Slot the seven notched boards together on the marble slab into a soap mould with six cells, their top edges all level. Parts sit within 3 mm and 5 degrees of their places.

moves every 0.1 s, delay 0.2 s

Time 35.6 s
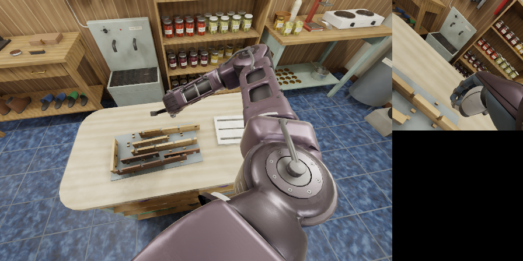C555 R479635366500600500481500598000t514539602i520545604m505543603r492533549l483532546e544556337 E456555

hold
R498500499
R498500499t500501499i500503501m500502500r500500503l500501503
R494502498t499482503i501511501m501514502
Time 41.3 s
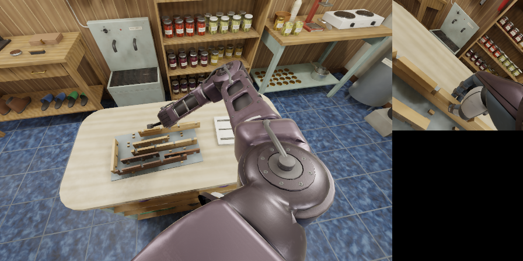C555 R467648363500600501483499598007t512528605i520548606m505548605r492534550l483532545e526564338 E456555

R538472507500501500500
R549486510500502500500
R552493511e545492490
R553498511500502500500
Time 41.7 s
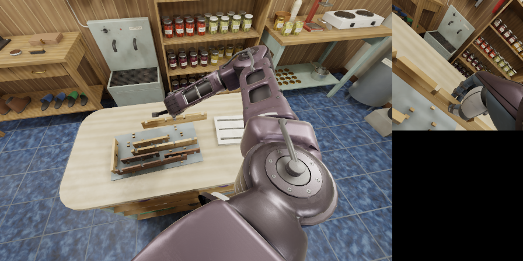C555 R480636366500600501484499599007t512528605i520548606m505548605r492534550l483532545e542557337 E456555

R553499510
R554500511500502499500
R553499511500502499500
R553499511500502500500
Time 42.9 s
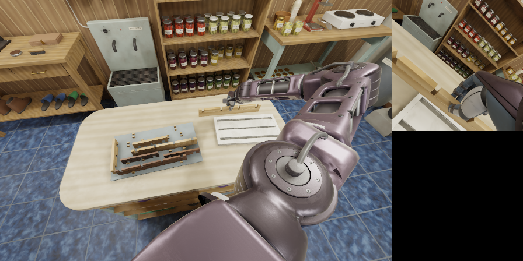C555 R547636381500600500492500600007t512528605i520548606m505548605r492534550l483532545e583554313 E456555

R542505509
R531508507501501499500
R519509505
R508508502
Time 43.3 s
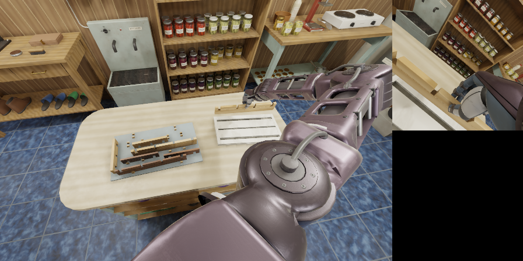C555 R565638385500600500493500600007t512528605i520548606m505548605r492534550l483532545e584553312 E456555

R502505499
hold
hold
hold
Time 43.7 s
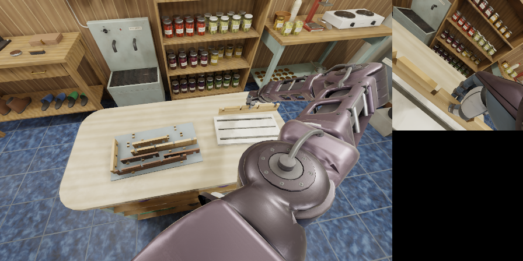C555 R568641386500600500493500600007t512528605i520548606m505548605r492534550l483532545e583553313 E456555

hold
hold
R497500499
hold
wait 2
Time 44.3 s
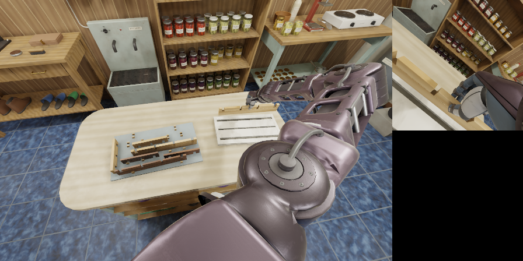C555 R567641386501600500493500600007t512528605i520548606m505548605r492534550l483532545e583553313 E456555

R498506498500500501500
R498513497500501502500
R499516497500501503500
R499516497500501503500
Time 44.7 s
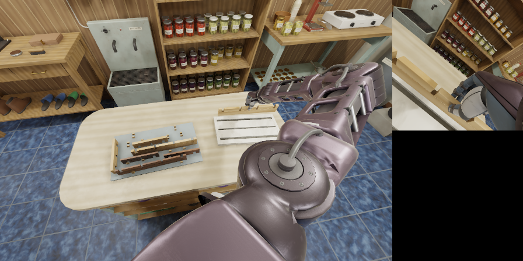C555 R567644386499600500494500600007t512528605i520548606m505548605r492534550l483532545e582554315 E456555

R499516497499501502500
R498515498
R499512498500501501500
R499508498e493504505
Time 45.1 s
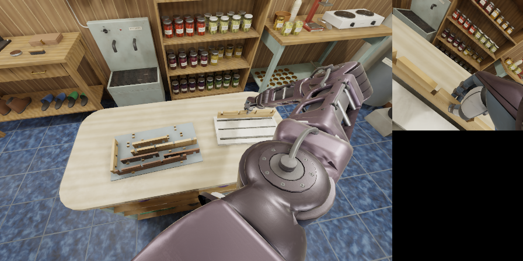C555 R567650385496600499495501600007t512528605i520548606m505548605r492534550l483532545e578556319 E456555

R499506498e492502506
R499505498e490501507
R498506499e495505503
R499503499e497505501
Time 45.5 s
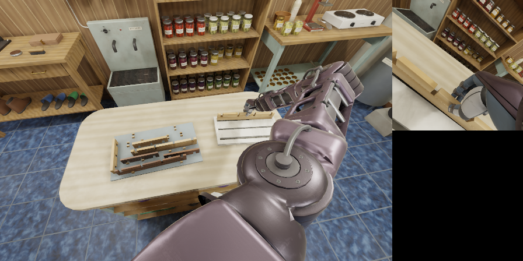C555 R567654385495600500495500600007t512528605i520548606m505548605r492534550l483532545e576558320 E456555

R501502499e498505500
R503500499500500499500e499503501
R503500499e499503501
R501501500500500499500e499503500
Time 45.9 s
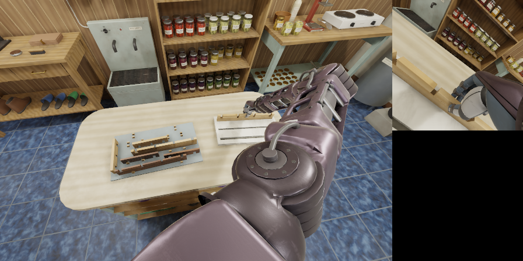C555 R568655385495600500495500600007t513529605i520548606m505548605r492534550l483532545e575559321 E456555

R501502499500500498500
R500502499500500497500
R499503499500500497500
R498504499
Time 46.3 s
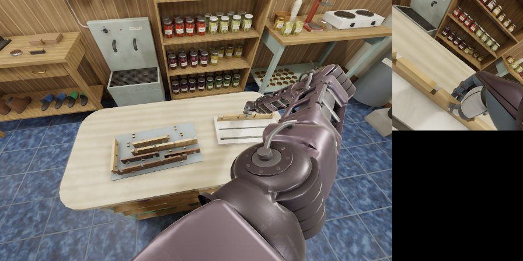C555 R569656385498600500495500600007t513529605i520548606m505548605r492534550l483532545e575560321 E456555

R498504499
R498504499
hold
hold
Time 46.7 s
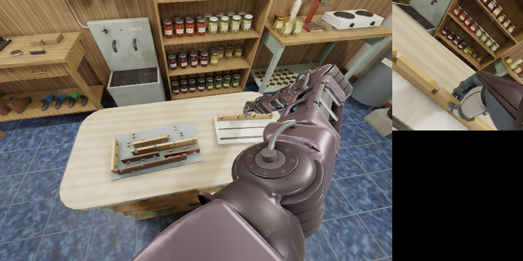C555 R568656386499600501495499600006t513529605i520548606m505548605r492534550l483532545e574560322 E456555

R498501498t502516494i498492497m499493497
R498500498t501507498i499497499m500497499
R498499499t500499500i500501500m500501500
R498497499t500497500i500503500m500503500
R498488500t500495500i500504500m500504500
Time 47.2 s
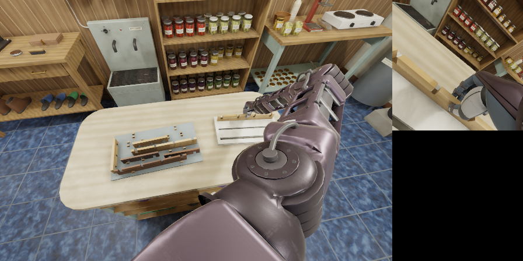C555 R568656385499600500495500600007t513529605i520548606m505549605r492534550l483532545e574560322 E456555

R498478500501500499500t500493500i500509499m500508500r500500502l500500501
R488471494t500495499i500507499m500506500r500500503l500500503
R475469487t500498500i500504500r500500503l500500502
R461476482499499500500r499500503
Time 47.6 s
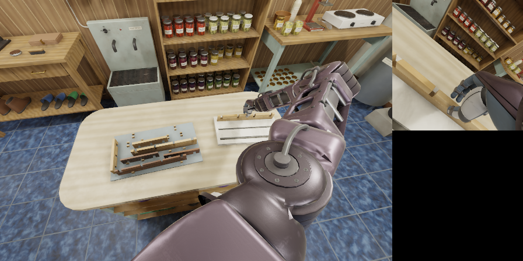C555 R567651385500600501496499600020t513523605i520555606m505555605r492534551l483532546e579556317 E456555

R452487479499498500500r499500503l500500501
R448495478500497500500r500500502
R447499478500497500500l500500501
R447500478500497500500r500500501
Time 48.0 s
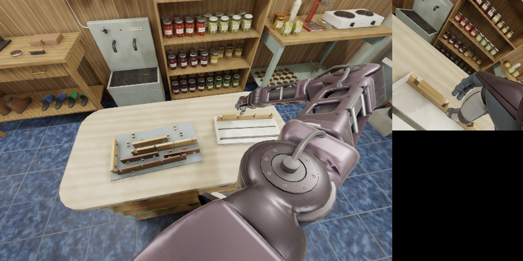C555 R551642378500600500494500600023t513522605i520557606m505557605r492534554l483532548e582554314 E456555

R447500477500496500500l500500501
R447500477500496500500
R447500476499497500500l500501501
R447500477499497500500
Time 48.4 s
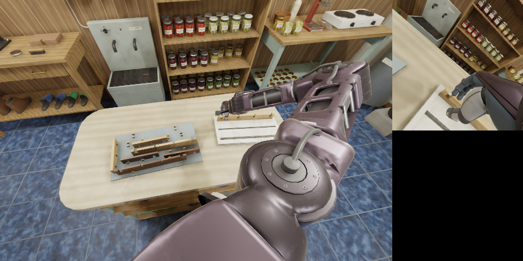C555 R529642369500600501489499599023t513522605i520557606m505557605r492534555l482532549e576555320 E456555

R447500477500496500500
R448500477500496500500
R448500477500497500500
R448500477500497500500e458508519
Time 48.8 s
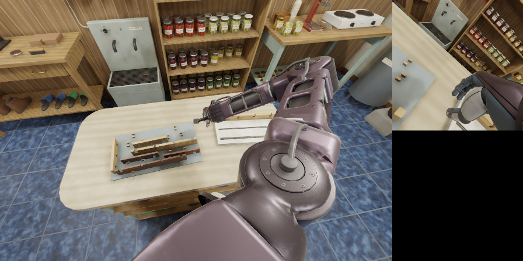C555 R510642360500600500485500599023t513522605i520557606m505557605r492534556l482533550e567558327 E456555

R448500477500497500500e455508517
R448500477500497500500e451509514
R448501477499497500500e449508511
R450503478e448506508
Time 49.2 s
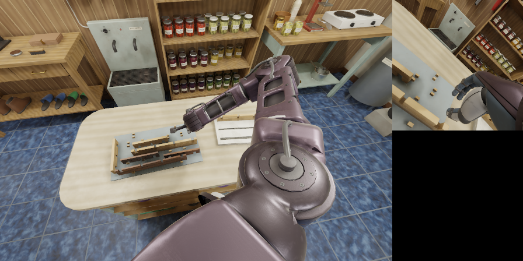C555 R486642350500600501480499598023t513522605i520557606m505557605r492534556l482533550e545563336 E456555

R455506480500499500500e451509503
R466509484e463510500
R479511490
R490510494
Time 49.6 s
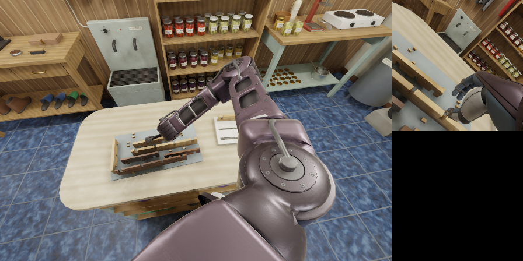C555 R467645342501600500478500597023t513522605i520557606m505557605r492534556l482533550e525566338 E456555

R497506497
hold
R500501499
hold
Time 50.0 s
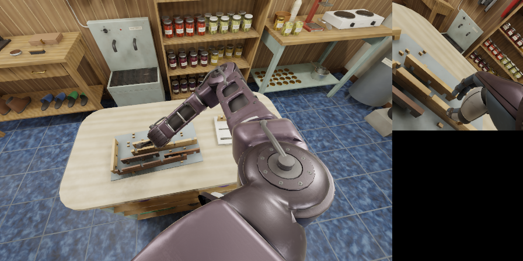C555 R463648340500600500478500598023t513522605i520557606m505557605r492534556l482533550e522568338 E456555

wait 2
R500499499
hold
R501499499
hold
R501499499
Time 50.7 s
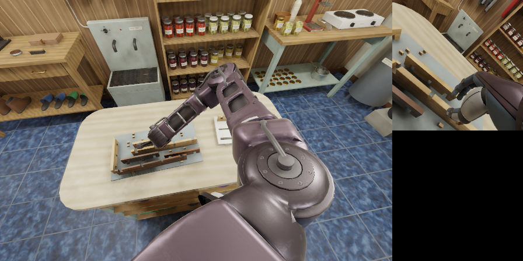C555 R463648340500600500478500597023t513522605i520557606m505557605r492534556l482533550e522568338 E456555

hold
hold
R500506498
R501512498500499500500
R501515498
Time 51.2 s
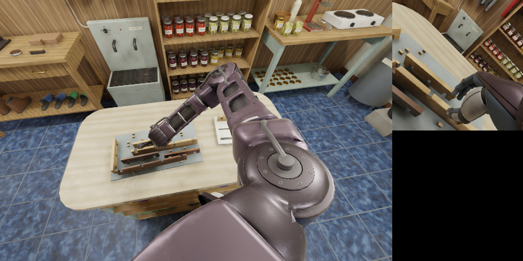C555 R463648340500600500478500597023t513522605i520557606m505557605r492534556l482533550e522569337 E456555

R500513499
R500511499
R500509499
hold
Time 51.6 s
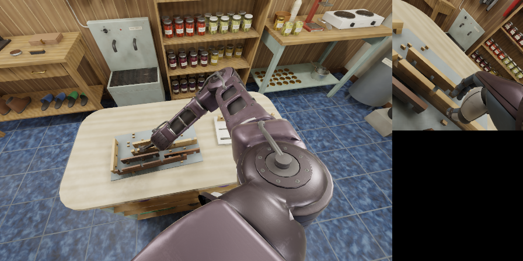C555 R463654340500600500477500597023t513522605i520557606m505557605r492534556l482533550e521572336 E456555

R499501499
hold
hold
hold
Rt500506500i500493500m500496501
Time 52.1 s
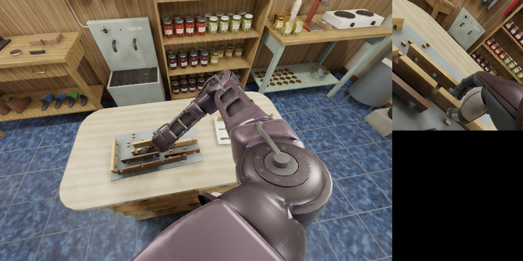C555 R463656340500600500477500597023t513522605i520557606m505557605r492534556l482533550e521573336 E456555

hold
Rt500506500i500493499m500495500
Rt500505500i500493500m500494500
Rt500505500i500494500m500494500
Rt500500499i500499500m500495500
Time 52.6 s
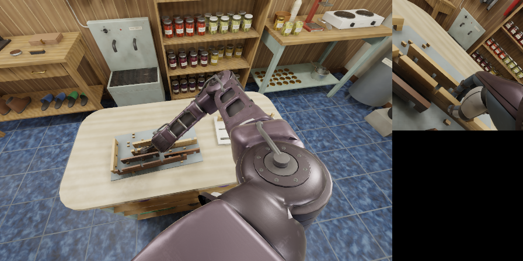C555 R463656340500600500477500597011t513527605i520550606m505552605r492534556l482533550e521573336 E456555

Rt500500499m500494499
Rt501510497i499493498m500497498r500500499
Rt501518495i498489497m500495497r500500498l500500498
R500500498t502524492i498488496m499493496r500500497
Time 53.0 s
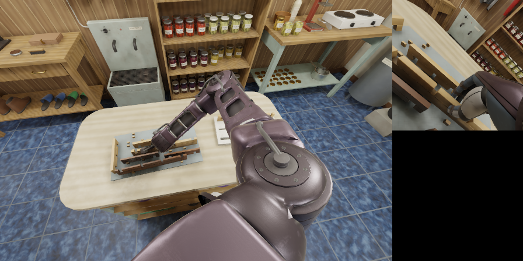C555 R463656340500600500477500597009t513526605i520548606m505548606r492534555l482533550e521573336 E456555

Rt502522492l501500498
Rt502521492i497488495m499492496r500500498l501501498
Rr500500498
Rr500500498l500500498
hold
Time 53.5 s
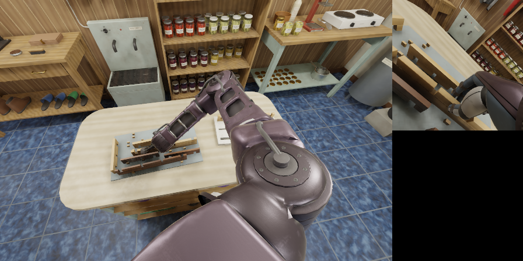C555 R463656340500600500477500597007t512529605i520548606m505548605r492534551l482534546e521573336 E456555

Rr500500498l500500498
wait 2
Rr500501498l500501498
R500501500
hold
R500500499
Ri498487495r500501499l500501500
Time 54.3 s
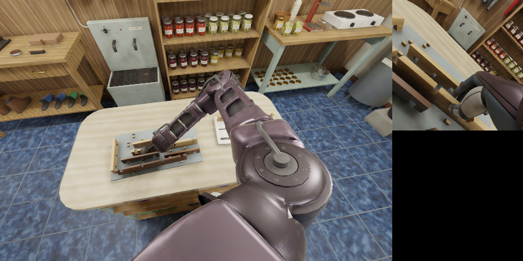C555 R463656340500600500477500597007t512528605i520547606m505548605r492534548l482534543e521573336 E456555

Rl501499502
Ri498491496
Rt502517494
Rl501499501
Ri498490497l501499501
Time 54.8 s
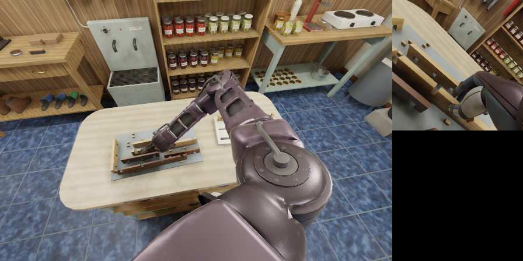C555 R463656340500600500477500597007t513528605i520548606m505548605r492535547l482534545e521573336 E456555

hold
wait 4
R500490499e501492502
R500477499e503485504
R500462499e508477506
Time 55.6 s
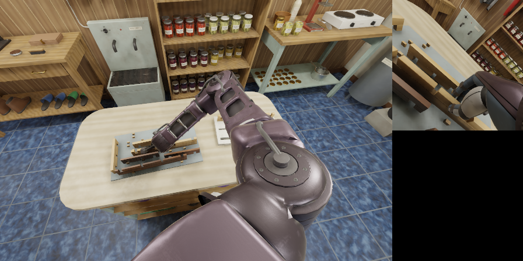C555 R463656340500600500477500597007t513528605i520548606m505548605r492535547l483533545e521573336 E456555

R505455500
R522461502500501500500
R541475505500502500500
R553487507500502500500
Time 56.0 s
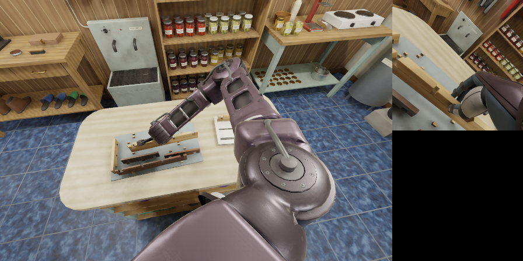C555 R467639340500600500477500597007t513528605i520548606m505548605r492535547l483533545e529563339 E456555

R556495507500502500500
R556499506500503500500e555490485
R555499506500503499500
R554499507500503499500
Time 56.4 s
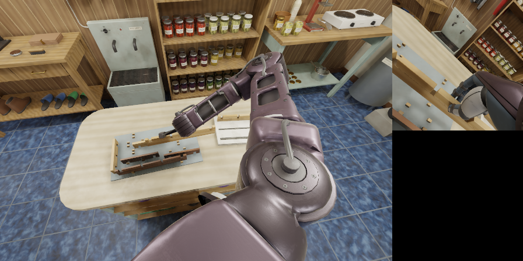C555 R486636343500600500480500598007t513528605i520548606m505548605r492535547l483533545e546560336 E456555

R555500507500503500500
R556500507500503500500
R556499508501504500500
R555499508501504499500
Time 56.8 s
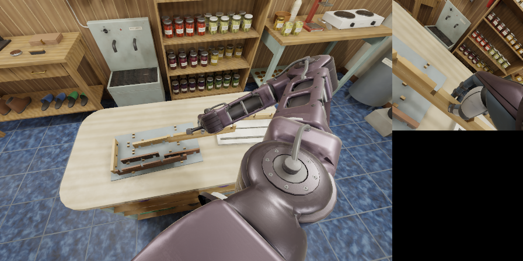C555 R513636347500600500485500599007t513528605i520548606m505548605r492535547l483533545e574556322 E456555

R555499508500503499500
R554499508500503500500
R555499507500503500500
R554499508500503500500
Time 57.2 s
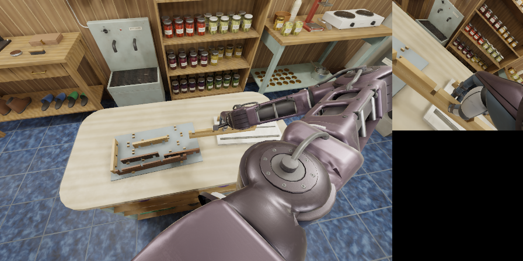C555 R536636350500600500490500599007t513528605i520548606m505548605r492535547l483533545e589552306 E456555

R553500508
R551503507501502499500
R546505507
R533508505
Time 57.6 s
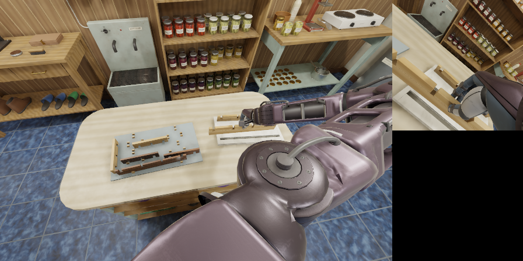C555 R559637354500600500493500600007t513528605i520548606m505548605r492535547l483533545e595547295 E456555

R521510503
R509508501
R502505500
R498502500
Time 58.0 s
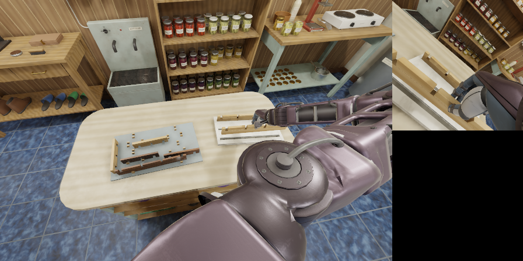C555 R569641355500600500493500600007t513528605i520548606m505548605r492535547l483533545e596547293 E456555

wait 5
R498499500
hold
R498499500
hold
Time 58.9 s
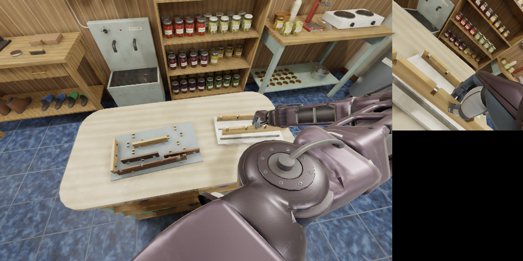C555 R569641355501600500494500600007t513528605i520548606m505548605r492535547l483533545e596548293 E456555

hold
R499506499500500502500
R499512500500501504500
R500516500500501504500
R500516500500501504500
R500516499500501503500
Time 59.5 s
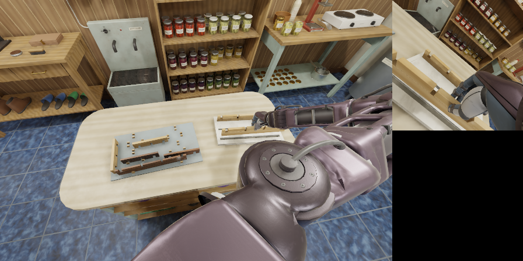C555 R569645355497600501494499600007t513528605i520548606m505548605r492535547l483533545e596552294 E456555

R499514499501501502500
R499510500
R499507500
R499505500
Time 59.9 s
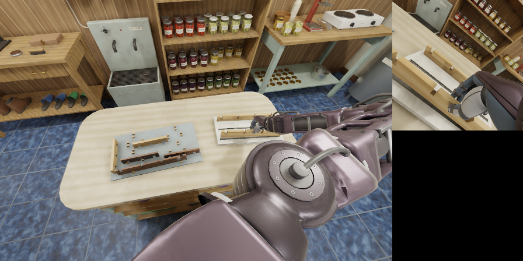C555 R569651355493600501495498600007t513528605i520548606m505548605r492535547l483533545e596558293 E456555

R499505500e497502506
R500504500e494493515
R500504499e491489521
R500503499499500500500
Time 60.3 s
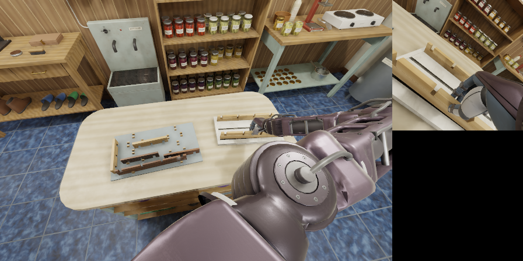C555 R569654356493600502496498600007t513528605i520548606m505548605r492535547l483533545e594558296 E456555

R502502500
R503502499500500499500
R502502499e497499506
R501503499500500498500e493496513
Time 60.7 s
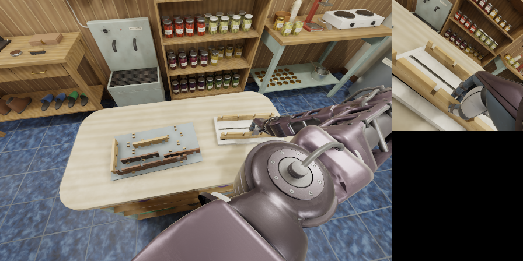C555 R570655356493600501495499600007t513528605i520548606m505548605r492535547l483533545e593556299 E456555

R500505500500500497500e492496514
R499505500500500497500e492499513
R498504499e494500510
R498504499
